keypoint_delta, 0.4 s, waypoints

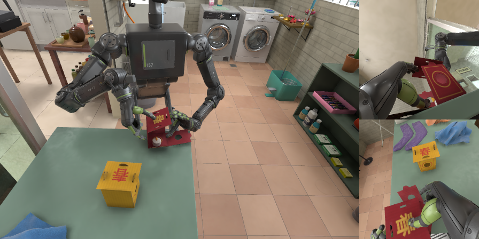R -96 505 548, 74 67 7, -32 44 -83, 51, tips 15 1 125, 15 92 125, 6 43 74, -10 40 66, -21 39 60. L -18 554 605, -58 -2 -82, -1 100 -2, 88, tips 16 0 124, 21 -101 124, 4 -106 123, -13 -114 118, -28 -110 98. Base. Camera 619, 4 64 77, 100 -6 0

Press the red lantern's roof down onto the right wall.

R500500500500502496502498504t500500500i500500500m500500499r500500500l500500500 L500499500500506500500492501t499522493i500488496m500493499r500500500l500500500 B500501500
